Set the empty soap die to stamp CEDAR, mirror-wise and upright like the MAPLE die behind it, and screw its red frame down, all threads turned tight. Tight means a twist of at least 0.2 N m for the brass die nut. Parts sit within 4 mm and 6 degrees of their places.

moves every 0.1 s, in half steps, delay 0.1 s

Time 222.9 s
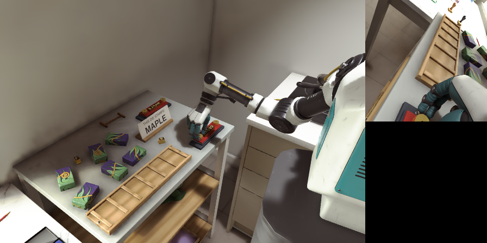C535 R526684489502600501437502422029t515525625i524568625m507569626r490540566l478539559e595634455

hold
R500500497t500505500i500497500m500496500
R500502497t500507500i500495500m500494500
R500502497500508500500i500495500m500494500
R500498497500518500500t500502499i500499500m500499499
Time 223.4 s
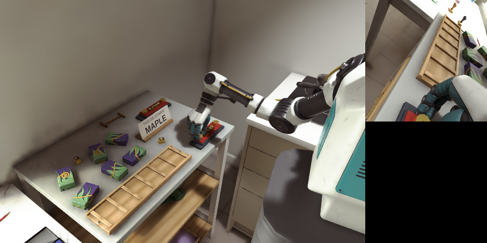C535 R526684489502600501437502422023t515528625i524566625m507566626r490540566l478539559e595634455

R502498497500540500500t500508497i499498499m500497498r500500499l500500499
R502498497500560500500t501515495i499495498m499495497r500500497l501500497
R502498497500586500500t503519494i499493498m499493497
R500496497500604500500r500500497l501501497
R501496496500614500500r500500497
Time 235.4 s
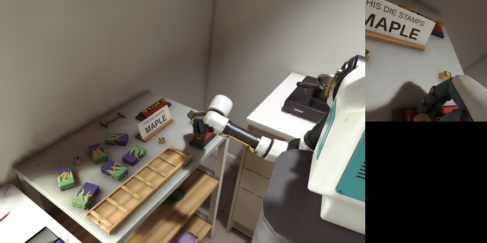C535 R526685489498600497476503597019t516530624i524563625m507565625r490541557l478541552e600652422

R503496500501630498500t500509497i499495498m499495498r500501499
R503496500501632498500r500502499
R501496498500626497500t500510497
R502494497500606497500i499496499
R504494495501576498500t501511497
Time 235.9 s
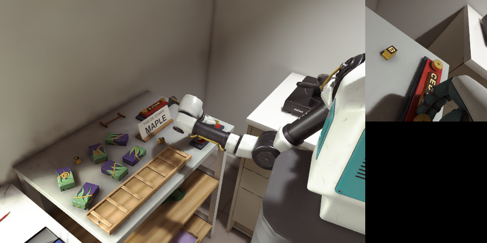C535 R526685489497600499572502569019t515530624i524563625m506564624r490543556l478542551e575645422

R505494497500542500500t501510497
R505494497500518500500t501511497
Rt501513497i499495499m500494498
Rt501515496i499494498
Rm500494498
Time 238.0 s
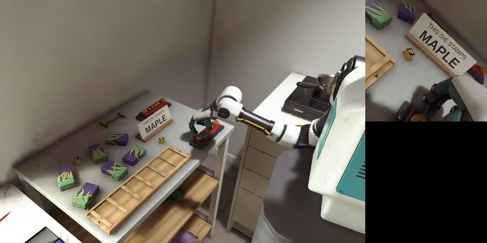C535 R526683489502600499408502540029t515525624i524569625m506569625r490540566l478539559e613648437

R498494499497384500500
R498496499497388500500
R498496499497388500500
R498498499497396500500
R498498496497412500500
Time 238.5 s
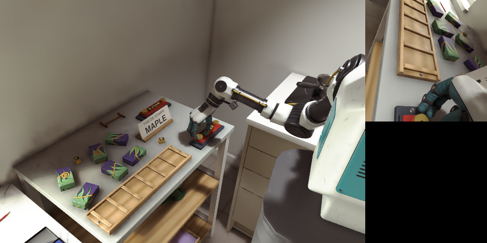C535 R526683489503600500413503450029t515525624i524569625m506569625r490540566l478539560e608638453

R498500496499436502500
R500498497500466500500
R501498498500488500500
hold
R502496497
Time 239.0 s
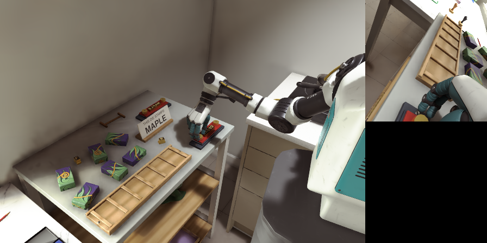C535 R526684489502600500438502422029t515525624i524569625m506569625r490540566l478539560e594634455

Rt500504500i500497500m500496500
R501500498t500505500
R500504497i500497500m500496500
R500504497500508500500t500504500i500497500m500496500
R501500496500518500500t500499500i500497500m500501500
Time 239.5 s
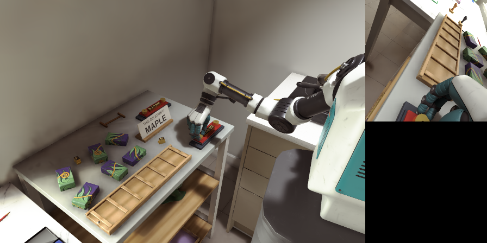C535 R526684489502600500437502422022t515528624i524565625m506565625r490540566l478539560e594634455

R502498497500538500500i500496501
R502498497500558500500t501506498i499499499m500498499
R501498498500584500500t502514496i499497498m500494498r500500497l501500497
R501498498502602501500t502517496i499496498m500492498
R500496497502610501500t502513497m500494498r500500497
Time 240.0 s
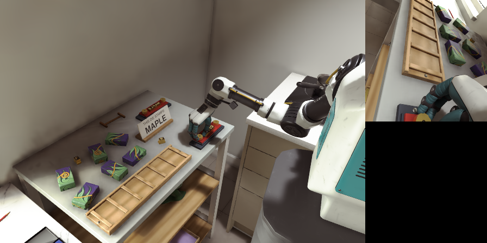C535 R526685489503600499410502457020t515529624i524564625m507564625r490540564l479539558e605637454

R500496497500612500500t502513497i499494499m499493498r500500497l501500498
R500496497500614500500t502515495i498492498m499491497l501501498
R500496497500618500500r500500497l500500498
R498496499500620500500i499493498r500500497l500500498
R498496499501624498500l500500498
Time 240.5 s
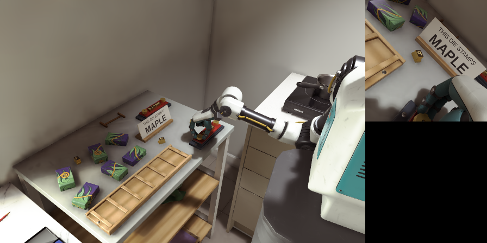C535 R526685489501600497411502546019t515530624i523564625m506564625r490540560l479540555e615646440

R500496500501626498500r500501497l500501498
R500496500501628498500
R500496500500630497500
R501496498500632497500t500511497i499496498m500495498r499501499l500501499
R501496498500632497500i499496499
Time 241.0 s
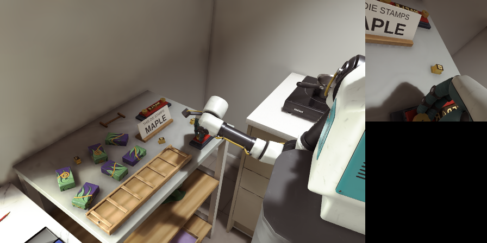C535 R526685489498600497494503600019t515530624i524564625m506564625r490541557l479540552e596652420

R501496498501632498500r500501499l500501499
R501496498501630498500r500502499
R504496498501608498500
R504494498501580498500
R505494497500546500500t504511498m500493498
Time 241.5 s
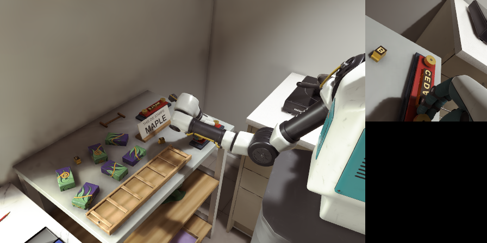C535 R526685489497600500580502560019t512530624i524563625m506565625r490543556l478542551e572643424

R502494497500520500500t505513497i499496499m499492497
Rt506515496i499495498
Rt506517495i499494498
Rt506517495
R501494498t503508498i499497499m500497499
R503490500t500499500i499500500m501500500
R503486500500486500500t500497500i500502500m500502500
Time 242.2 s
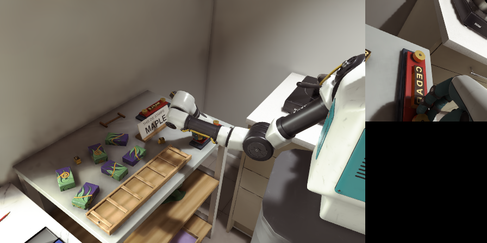C535 R526685489498600500588502548018t512530624i525564625m505563625r490543556l478542551e568640426

R501484498500460500500t500496500i500504500m500504500
R500488497500428500500
R501494496500400500500i500502500r500499501l500499501
R502496497500386500500t502499500m500502500r500500503
R501496498502378501500i499501500r500499504l501498505
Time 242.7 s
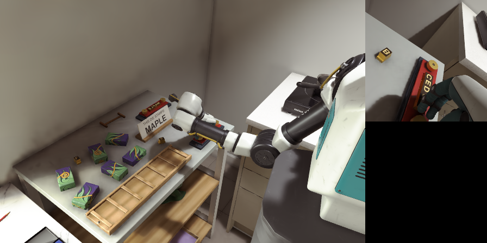C535 R526683489498600499562502578027t512525624i524568625m506567625r490543556l478541551e575645422

R501496498502378501500t502500500r500498507l501499504
R500498497502376501500
R500498497500376500500r500500503l501499503
R498498499499378502500t501500500r500500502
R498496499499378502500r500500502l500499502
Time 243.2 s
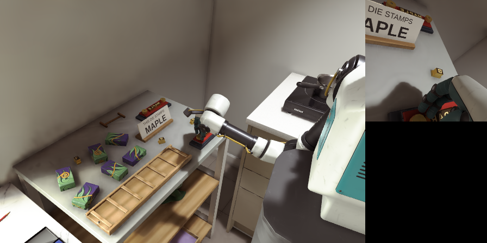C535 R526683489500600498468502595029t514525624i523569625m506568625r490541564l479539556e599652422

R500496497499378502500l500500502
R498496496499380502500r500499501
R498498496499380502500
R498496499499384502500
R498496499497386500500
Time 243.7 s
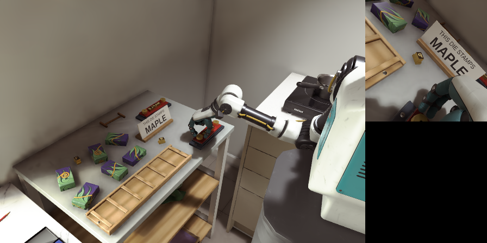C535 R526683489502600499403502525029t515525624i523569625m506568625r490540566l479539559e616645443

R498496499497388500500
R498496499497384500500
R498496499497382500500
R498496496498382499500
R498498496500384500500
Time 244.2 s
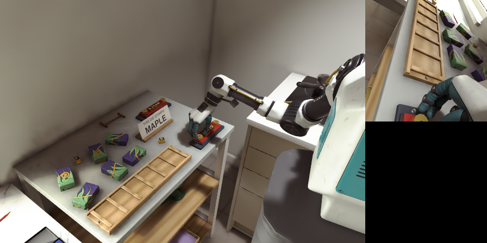C535 R526683489502600501422502437029t515525624i523569625m506568625r490540566l479539559e602636455

R501498496500400500500
R501500496498424499500
R502498494500456497500
hold
hold
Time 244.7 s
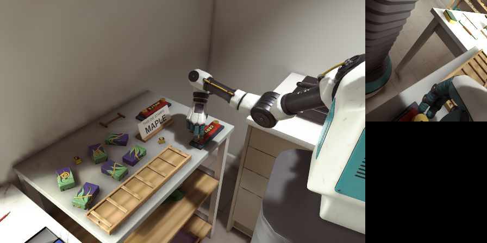C535 R526684489501600501483502401029t515525624i523569625m506568625r490540566l479539559e577628454

hold
hold
hold
hold
R501496496
hold
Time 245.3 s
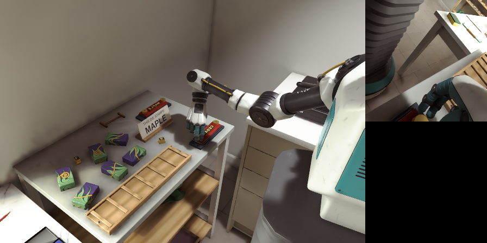C535 R526684489502600502485502401029t515525624i523569625m506568625r490540566l479539559e577628454

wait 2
R501500496t500506500i500495500m501494500
R501504496t500511500i500490500m501489500
R501504496500504500500t500511500i500490500
R501502496500512500500t501507498i500500499m500500499
R502502497500536500500t502522491i499495497m499493495r500500498l500501498
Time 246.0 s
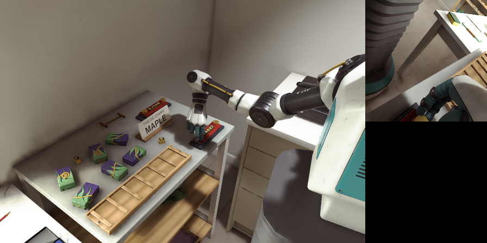C535 R526684489502600502483502401020t515528626i524562626m507563626r490540566l479539559e577628454

R501502498500560500500t504536483i498488494m498486492r500500497l501500497
R502500497499572502500t505537482i497486494m499484492r500500497l501500497
R502498494499570502500t505537483i497484494m499482492r500500497l501501497
R501498493499566502500i497483494r500500497l501500498
R499498494500566500500r500500497l500500498
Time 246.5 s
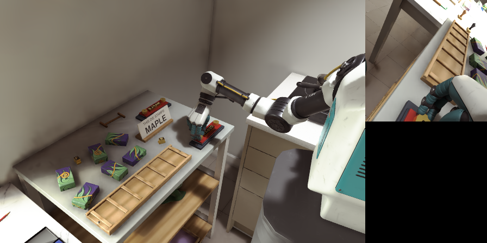C535 R526685489502600501441502420017t515531624i523562624m505563624r490540562l479540555e591634455

R499498494500566500500r500500497l500500498
R499498494500566500500
R501498496499564502500t505537482r500501498l500501498
R501498496499564502500
R500498497500564500500
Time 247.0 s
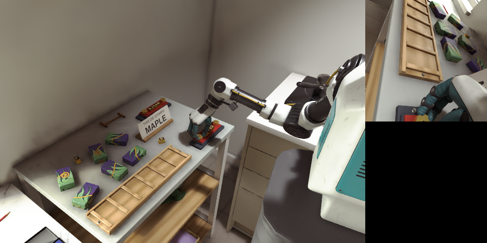C535 R526685489502600499408502460016t514531624i523562624m504563624r491540558l479540552e607638453

R500498497500564500500r499501498l500501499
R500498497500558500500
R500498497500552500500
R500498497500546500500t505536483m501481491r500502499
R500498497501544498500
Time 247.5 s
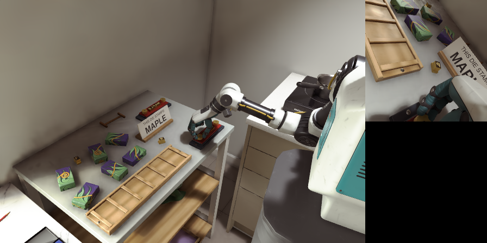C535 R526685489502600498400502506016t512532623i524562624m504564625r490541556l478541551e615642447

R498498499501544498500
R500498500501544498500t510536483
R500498500500544500500
R500498500500542500500t514535483m499480490
R502498501500534500500
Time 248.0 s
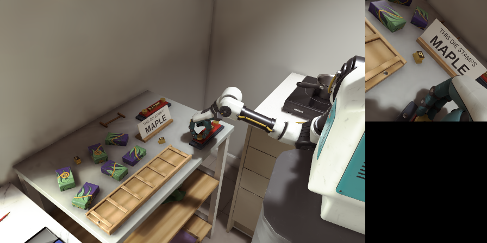C535 R526685488501600497408502540015t508532623i524560624m506564625r490543556l478541551e615646439

R502498501501524498500
R502498501501518498500t515535483
R502498501501516498500
R502498501501514498500
R502498501501514498500t515535483i496483493
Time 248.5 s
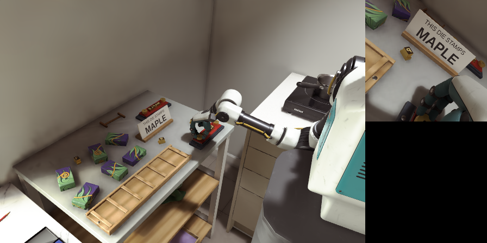C535 R526685488500600497417502556015t509533623i524561624m503563624r490543556l478541551e613649435

R500498497500500500500
hold
Rt516536482
hold
hold
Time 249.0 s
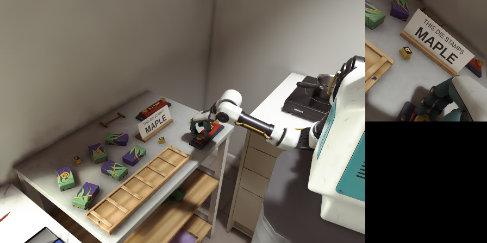C535 R526685488500600497417501556015t511532623i524562624m503563624r490543556l478541551e613649434

Rt514532486i497484493
Rt507515496i498493498m501492497
Rt500499500i500501500m500501500
Rt500498500i500503500m500503500
R501498498t501496500i500504500m499504500
Rt503486500i500514500m500513500r500499502l500499502
Rt504483500i500519500m502517500r500498506l500498505
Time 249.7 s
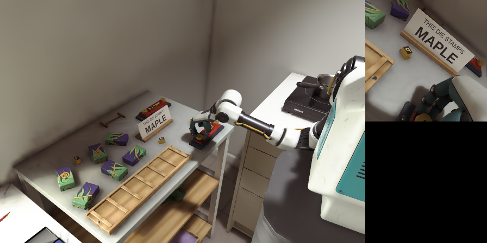C535 R526685488500600497417502556024t511528623i524566625m502568625r490543556l478541551e613649434

Rt503488500i499513500m503510500r500499505l500499504
Rt502495501i499504501r500499503
Ri500498501r500500502l501500502
Rm501499500r500500502
R499474494i500499500r500500502l500500502
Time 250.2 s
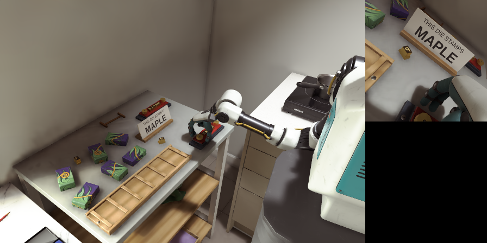C535 R526685488500600497417502556051t514514624i524580626m505580625r490541562l478540556e613649434

R504442488r500500502l500500502
R510406477r500500502
R519390464r500500502
R521388458l501500501
R519402459r500499501
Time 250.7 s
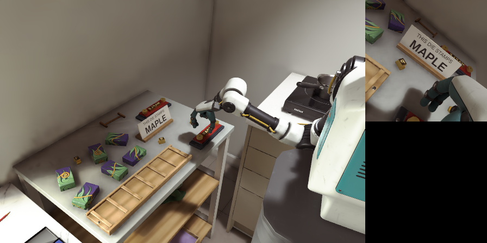C535 R528668484500600498417501556051t514514625i524579626m506580625r490541565l478540559e615647437

R512434472
R506466487
hold
hold
hold
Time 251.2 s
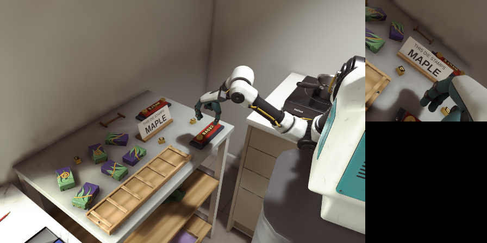C535 R531657480500600498417501556051t514514625i524579626m506580625r490540566l479540559e617646440

hold
hold
R497498498
hold
hold
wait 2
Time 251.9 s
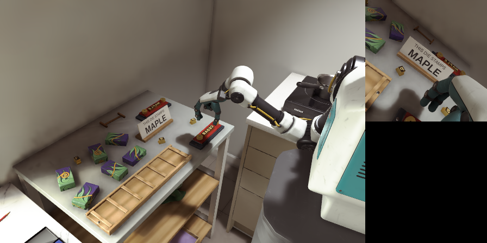C535 R530657480500600497417502556051t514514625i524579626m506580625r490540566l479540559e616646440

hold
hold
hold
hold
hold
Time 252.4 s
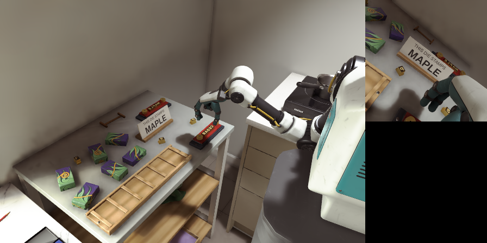C535 R530657480500600497417502556051t514514625i524579626m506580625r490540566l479540559e616646440

hold
hold
hold
hold
hold
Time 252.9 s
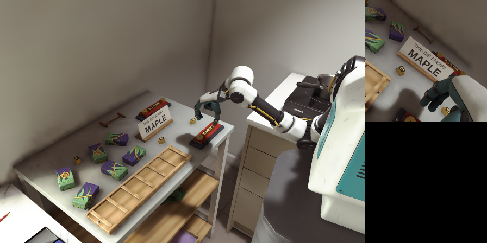C535 R530657480500600497417502556051t514514625i524579626m506580625r490540566l479540559e616646440

done
